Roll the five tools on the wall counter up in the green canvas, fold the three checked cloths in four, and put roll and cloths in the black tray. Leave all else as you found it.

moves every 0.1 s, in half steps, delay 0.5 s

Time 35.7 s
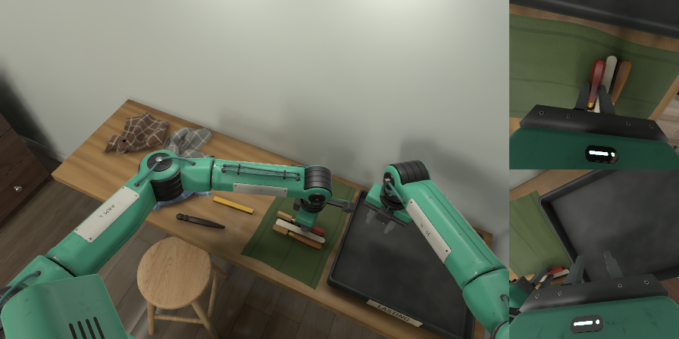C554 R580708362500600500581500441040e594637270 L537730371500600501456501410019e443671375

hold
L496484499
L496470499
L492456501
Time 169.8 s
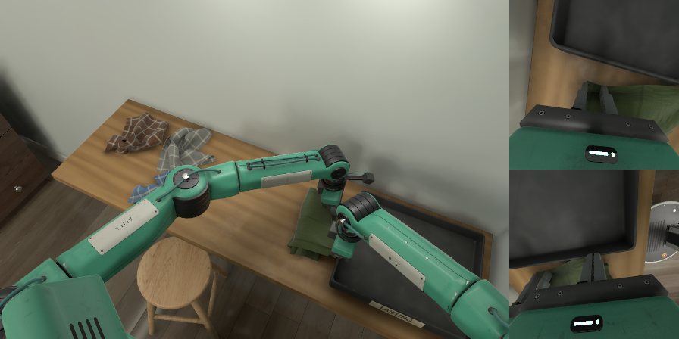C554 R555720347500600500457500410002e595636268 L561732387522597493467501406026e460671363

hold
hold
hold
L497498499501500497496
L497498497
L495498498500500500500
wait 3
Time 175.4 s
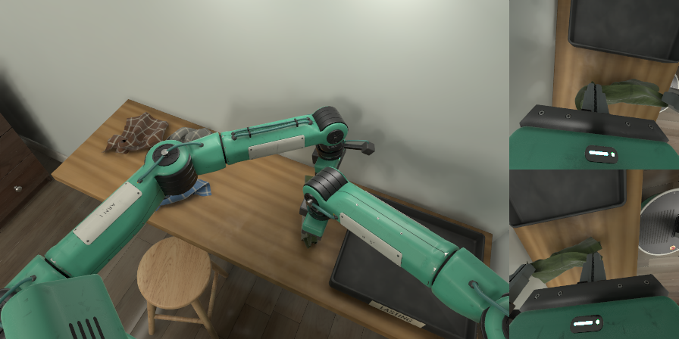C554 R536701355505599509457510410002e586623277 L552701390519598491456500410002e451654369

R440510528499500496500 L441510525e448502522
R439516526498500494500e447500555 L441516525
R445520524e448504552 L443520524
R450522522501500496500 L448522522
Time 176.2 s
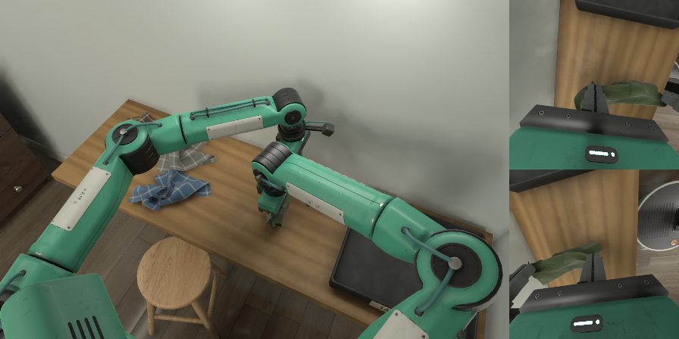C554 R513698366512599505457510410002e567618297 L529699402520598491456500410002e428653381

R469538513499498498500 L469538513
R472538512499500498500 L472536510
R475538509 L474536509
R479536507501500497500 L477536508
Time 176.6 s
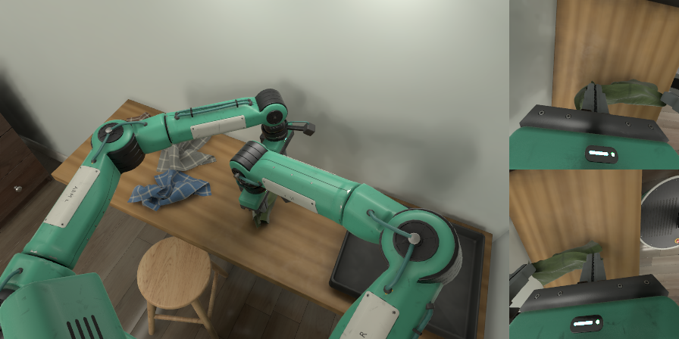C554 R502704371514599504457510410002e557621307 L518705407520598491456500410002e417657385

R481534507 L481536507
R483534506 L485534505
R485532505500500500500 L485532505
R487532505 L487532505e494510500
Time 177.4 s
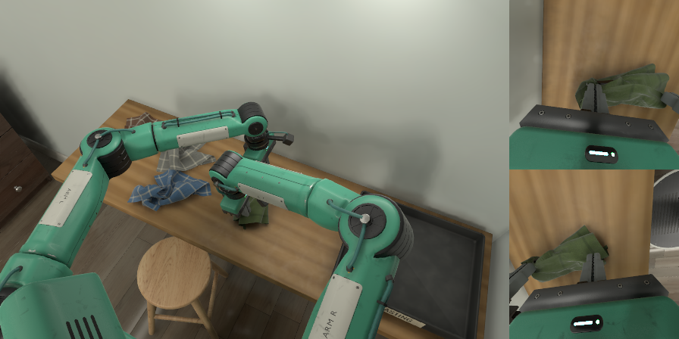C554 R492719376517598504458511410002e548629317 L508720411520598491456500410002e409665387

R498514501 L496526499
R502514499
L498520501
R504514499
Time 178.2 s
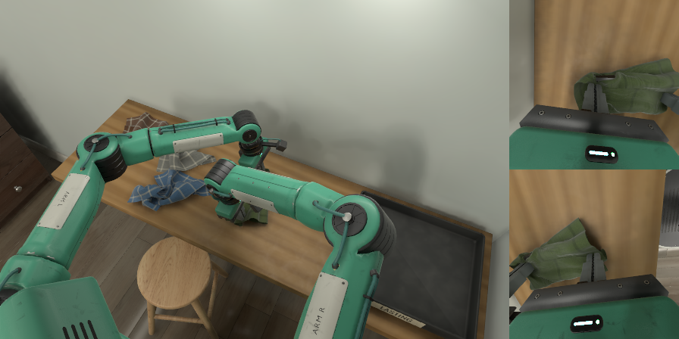C554 R489727377517598504458511410002e544634320 L505727413521597491456501410002e406669387

R504494499 L497498499
R503484497 L497488499
R501478497 L499480496
R499476496 L499476496501500502500
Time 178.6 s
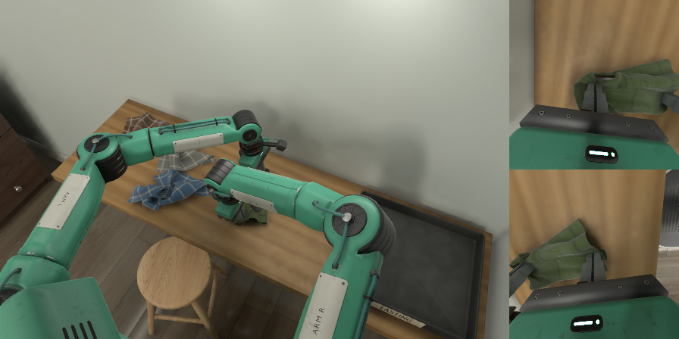C554 R489727377517598504458511410002e544634320 L505727413521597491456501410002e406669387

R499482496 L501478496
R501488496 L501484496
R501494497
hold
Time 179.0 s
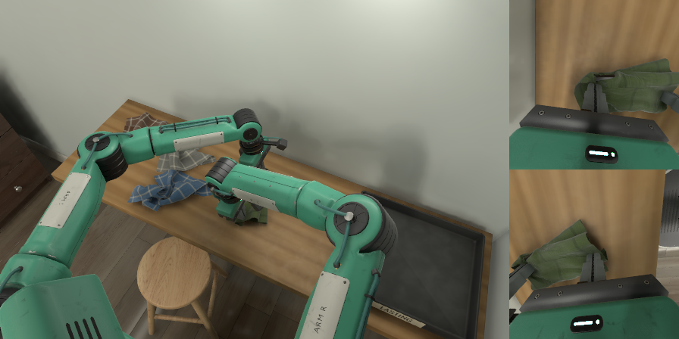C554 R489726378517599503458510410002e544633320 L505726413520598491456500410002e406668387

hold
hold
hold
R501498497
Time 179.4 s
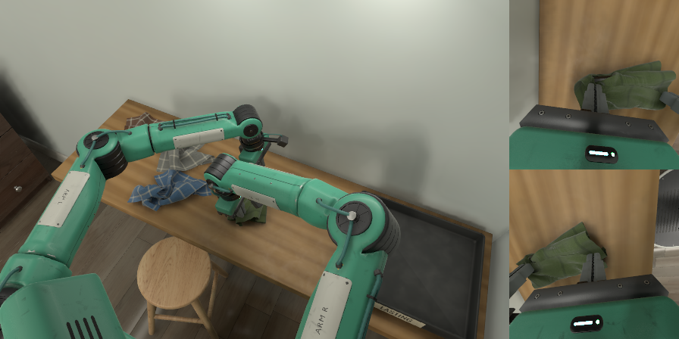C554 R489723377517598504458511410002e544631319 L505722413519598491456500410002e406666387

L503498497
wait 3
R497494499 L497494499
R496490499 L496490499
R492486503 L491484499
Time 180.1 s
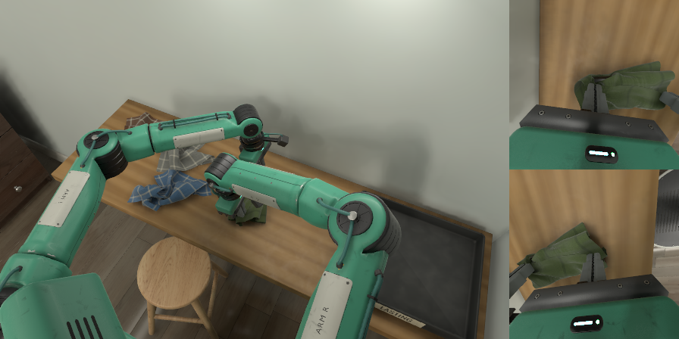C554 R489722377517599504458510410002e545631319 L505722413519598491456500410002e406666387

R491482503 L487482500
R489480504 L486480503
R489480504 L486480503
R489480506 L488480502
R489480506 L488480502e496488501
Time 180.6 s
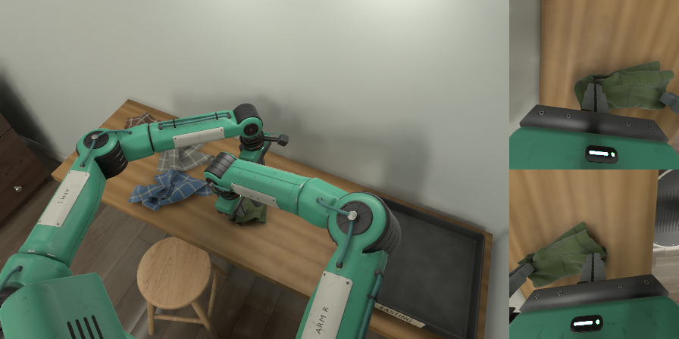C554 R489721378517598503458510410002e544631319 L505721413519598491456500410002e405666388

R491482503 L490482501e498488501
R492484503 L489482500
R494488502 L493488498
R496492499 L496490499
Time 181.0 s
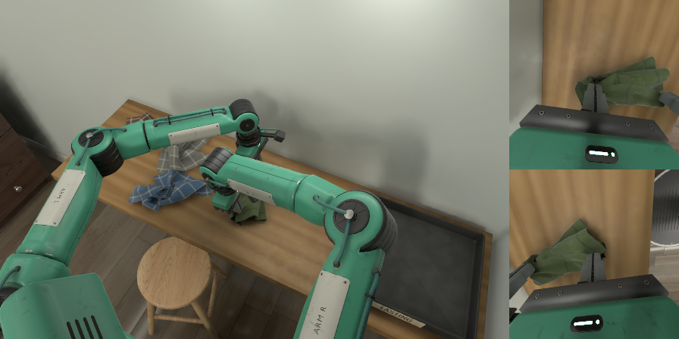C554 R486718379517598504458510410002e542629319 L502718414519598491456500410002e403664388

hold
hold
R501498497
hold
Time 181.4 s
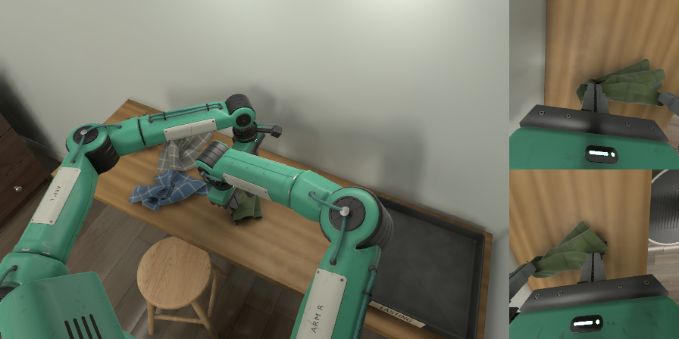C554 R485715380517598504458510410002e541628320 L500715415519598491456500410002e401662388

hold
hold
hold
hold
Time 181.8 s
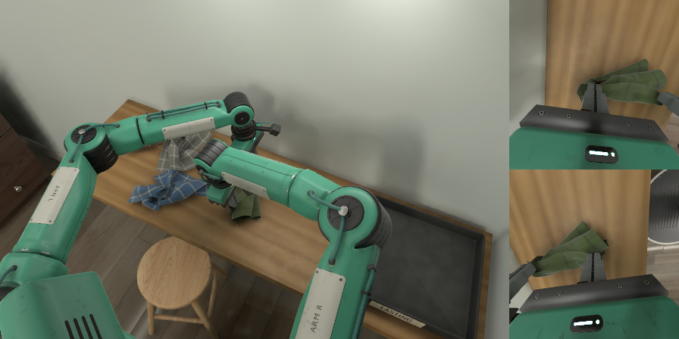C554 R484714381517598504458510410002e540628320 L499714415519598491456500410002e401662388

hold
hold
hold
hold
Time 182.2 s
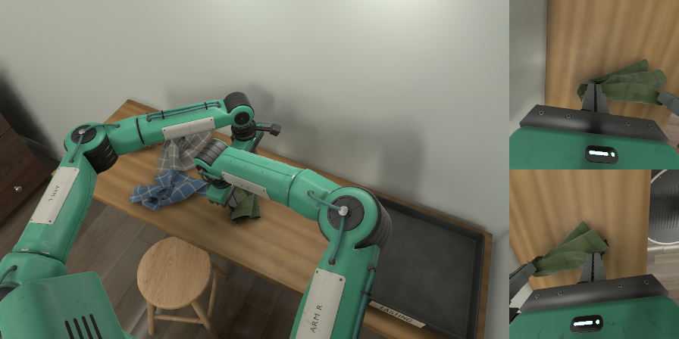C554 R484714381517598504458510410002e540628320 L499714415519598491456500410002e401662388

hold
R501498497501494497500
R501498497502486495500
R501496497502476495500
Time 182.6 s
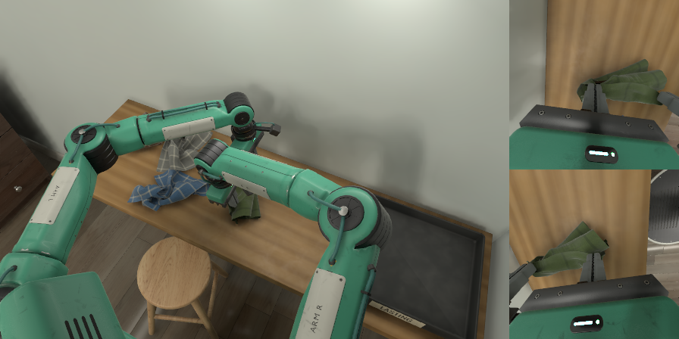C554 R484714381517598504458510410002e540628320 L499714415519598491456500410002e401662388

R501496497504470494500
R501498497506468492500
R501498497506468492500
R499498498504468492500
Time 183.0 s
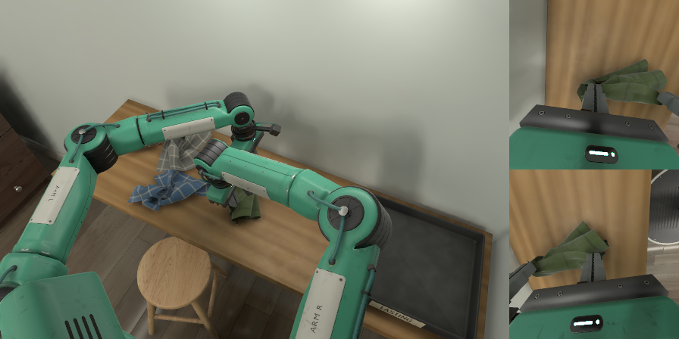C554 R484714381518598504461511409002e540627320 L500714415519598491456500410002e401662388

R499496498504468492500
R501498497506466492500
R501498496506466492500
R501498496506468492500
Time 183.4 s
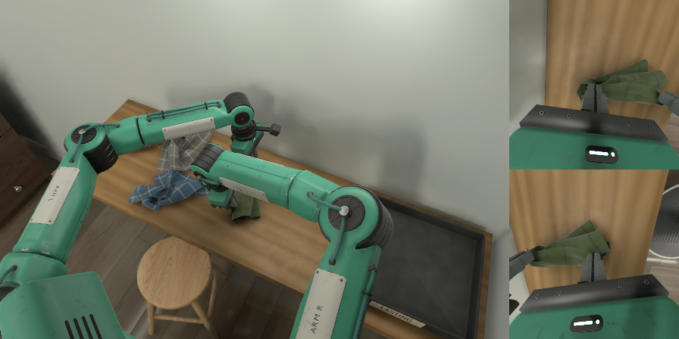C554 R484714381521597510479515403002e540626319 L500714415519598491456500410002e401662388

R499498498504468492500
R499498498504468492500e502494493
R499498498506468492500
R499498496506468487500
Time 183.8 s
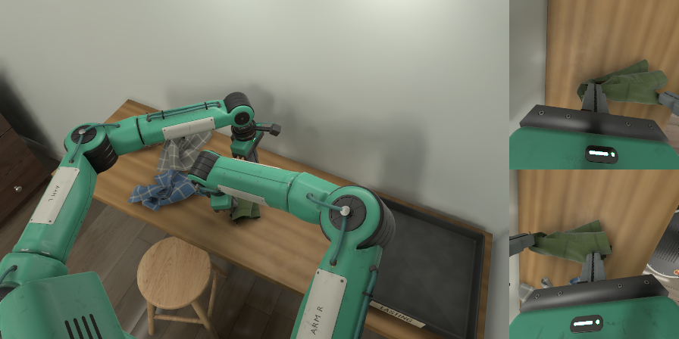C554 R484714381523595520506519402002e541625318 L499714415519598491456500410002e401662388

R501496497505470483500
R501498497507472483500
R501496497507474483500
R501498497506474481500
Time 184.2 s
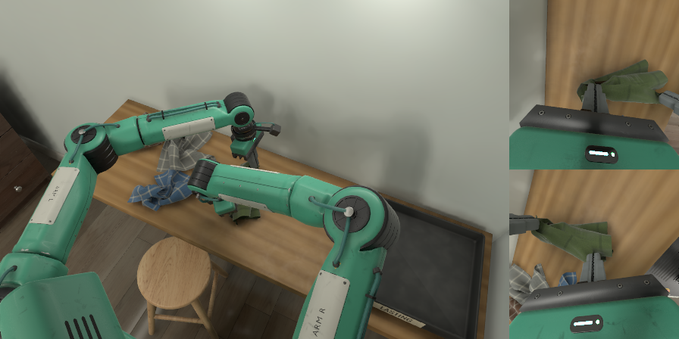C554 R484714381523593528530521407002e541623317 L499714415519598491456500410002e401662388

R501498497506472481500
R499498496508472480500
R499496496508472480500
R499498496506472481500
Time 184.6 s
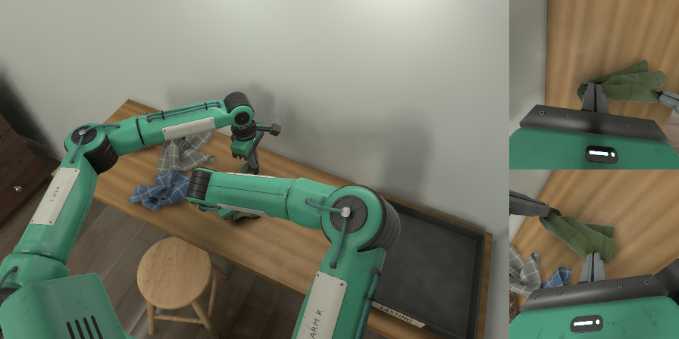C554 R484714381525590536549520415002e540621316 L499714415519598491456500410002e401662388

R499498498507474483500
R501498497507476485500
R499498498505478485500
R499498496504482488500
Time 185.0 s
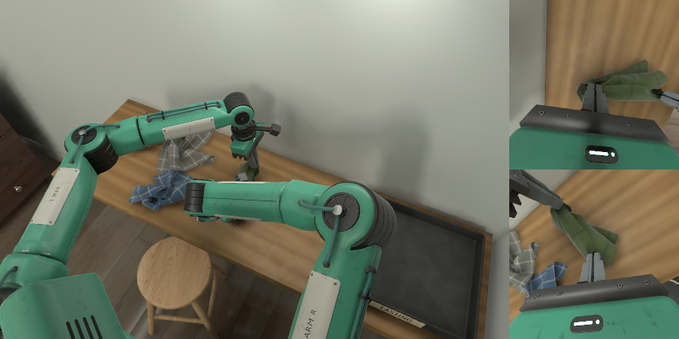C554 R484714381529584546567516428002e537618316 L499714415519598491456500410002e401662388

R499498496504488492500
hold
R501498497
hold
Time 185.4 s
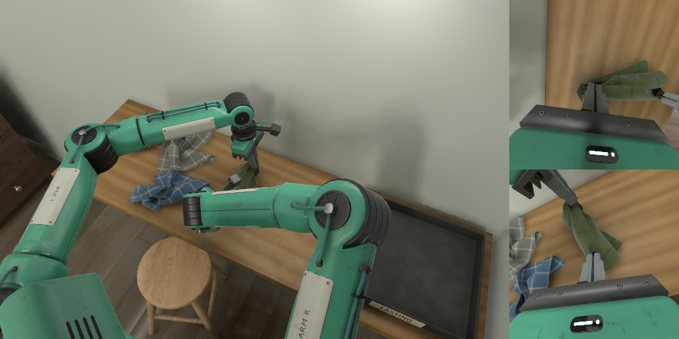C554 R484714381530577556581510443002e534616316 L499714415519598491456500410002e401662388

hold
hold
R501498496500500500520
hold
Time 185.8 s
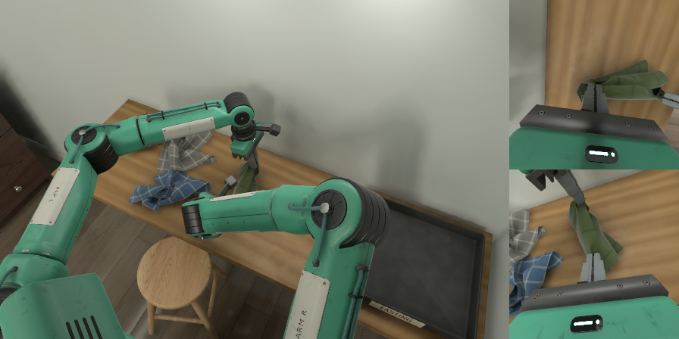C554 R484714381529574560587506451002e533615315 L499714415519598491456500410002e401662388

hold
hold
hold
hold
R497490492499498498500e495492498
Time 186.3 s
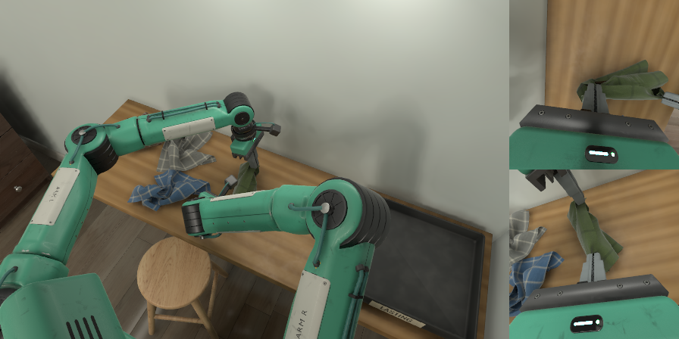C554 R484714381529574560587506451021e533615315 L499714415519598491456500410002e401662388

R495482485499496496506e494484494
R494474477498494494500e498478488
R499472473498492494506e505478483
R507480476498488494500
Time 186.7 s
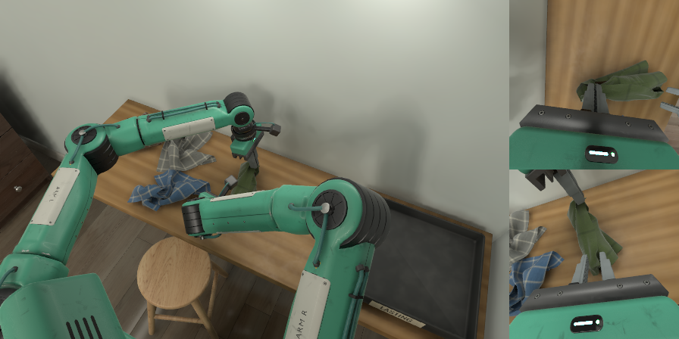C554 R484714381529574560587506451022e533615315 L499714415519598491456500410002e401662388

R515488482499484496510
R533496484497476499500
R551500482499470498511
R563502480500468500500
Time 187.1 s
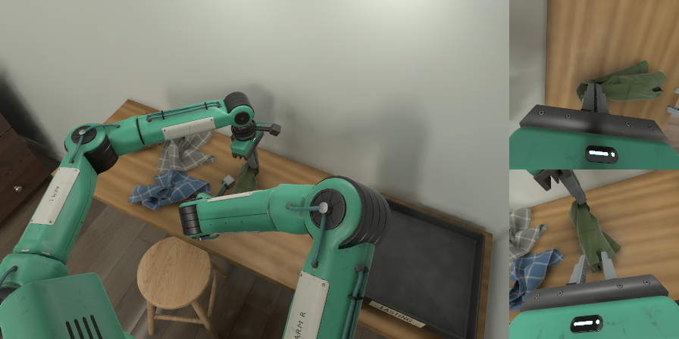C554 R483711378529574560588503453028e532611314 L499714415519598491456500410002e401662388

R563504480500468500507
R553504488500468500500
R540506494500468500504e575522461
R532508500500466500500e578538464
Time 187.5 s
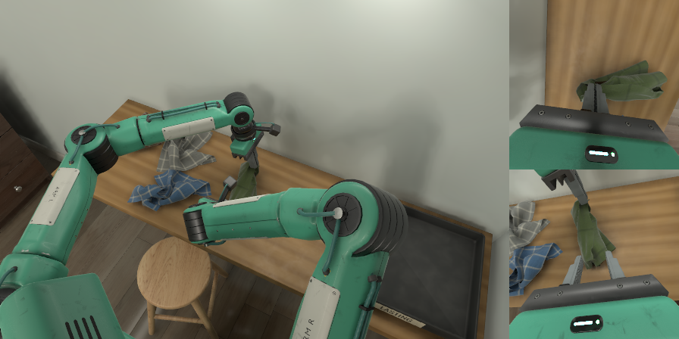C554 R488708374522574563594500467054e542608307 L499714415519598491456500410002e401662388

R529508503500466500505e575546467
R528510507499468498500e568548470
R527512512499468498504e558544471
R522516515500468500500e543540478
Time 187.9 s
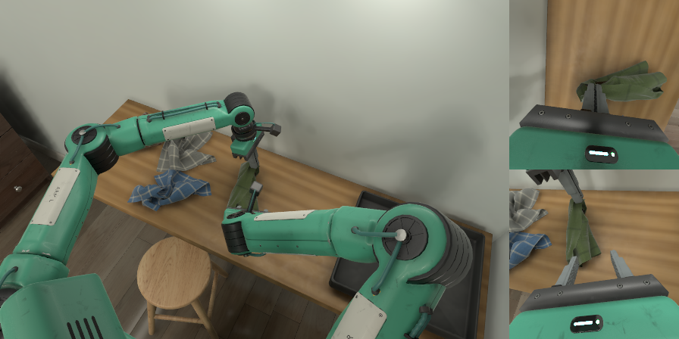C554 R498709371508574566599500487062e556608299 L500714415519598491456500410002e401662388

R520516516500468500503e533532484
R517514517500470500500e520524491
R512512517500474500500e510516499
R509510514500480500500e501508504
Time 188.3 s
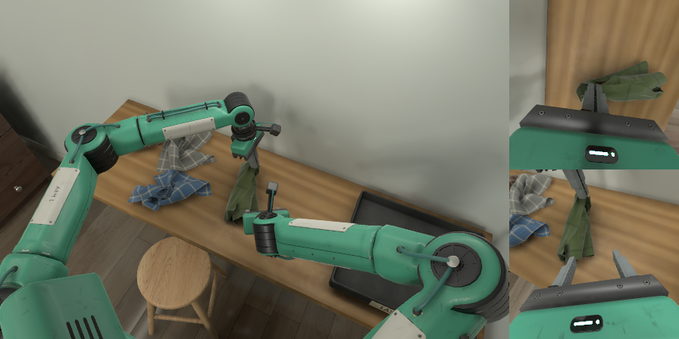C554 R505711373492575566599500512071e571616292 L500714415519598491456500410002e401662388

R505506509502486499500e496502506
R501502504e496502506
R500500500500498500503e496500506
R497498499
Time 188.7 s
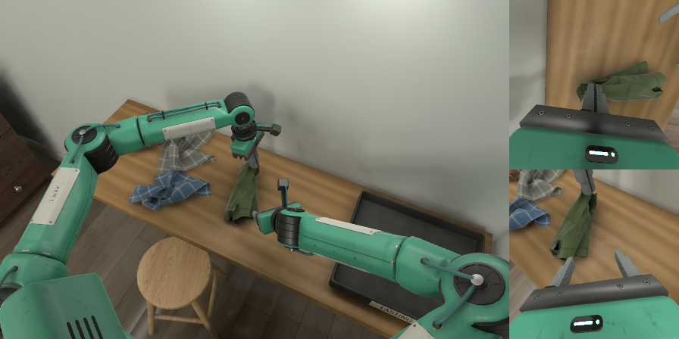C554 R509715376477575562594500534078e579623288 L500714415519598491456500410002e401662388

hold
hold
hold
hold
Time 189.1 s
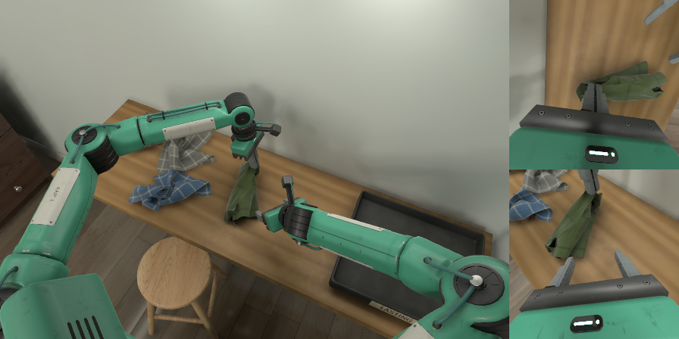C554 R511716379470574560590500544078e579624288 L500714415519598491456500410002e401662388

R496496499495504498496e489494510
R489494500490510497492
R482490502483518495494e471486527
R477490502479522495492e467490533
R475492500475522494500e460488537
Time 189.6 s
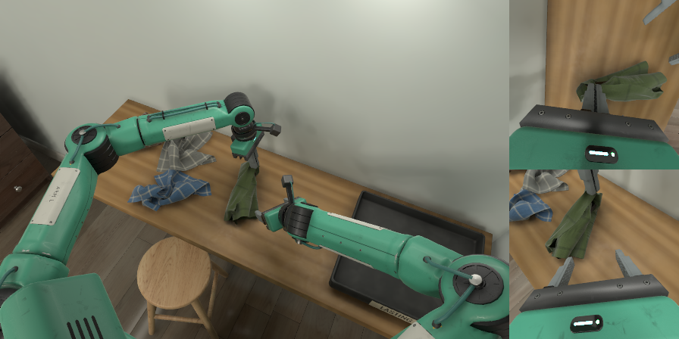C554 R511716379470574560590500544081e579624288 L500714415519598491456500410002e401662388

R477494500475522494493
R477494500475524494500
R478496499476524493494
R480496498476524493500
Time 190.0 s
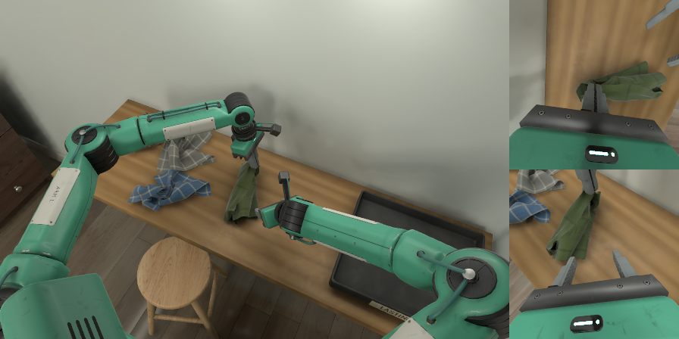C554 R509715380476579557593501538071e576622290 L500714415519598491456500410002e401662388

R482498498476524493494
R482498498475522494500
R482498496475522494494
R482500496475524494500
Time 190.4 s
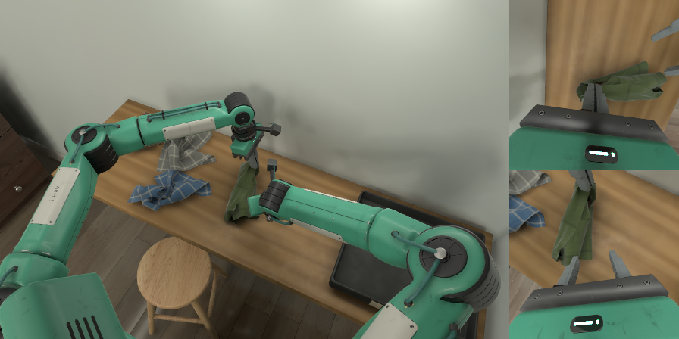C554 R504714380488589544598503521058e567618298 L500714415519598491456500410002e401662388

R482502496476524493497
R480512497482522498500
R482522498489520504500e477522525
R489528498493516505500
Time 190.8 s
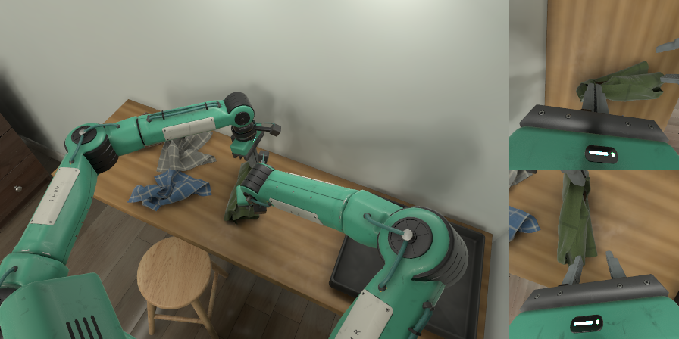C554 R500714380499596528600500504046e557617304 L500714415519598491456500410002e401662388

R495528498497510503500
R497526497
R499524498
R501522497
